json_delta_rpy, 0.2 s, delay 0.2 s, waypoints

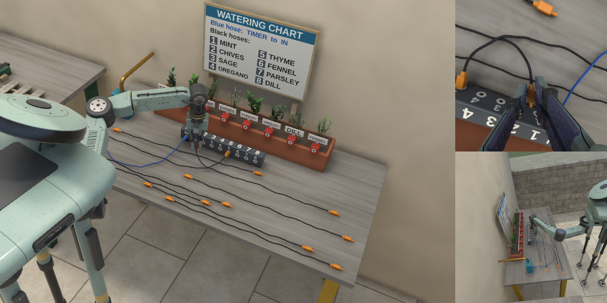R 776 -42 72, 0 0 -100, -51 86 0, 13. Base. Camera -378 -838 1320, 64 36 -67, 54 -84 6

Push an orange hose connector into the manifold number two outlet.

{"arm": {"position": {"x": 8.1, "y": 0.6, "z": -14.0}, "rotation": {"roll": 0.0, "pitch": 0.0, "yaw": -17.8}, "grip": 0.00}, "base": {"forward": -0.4, "left": -0.4, "turn_left": 0.0}}
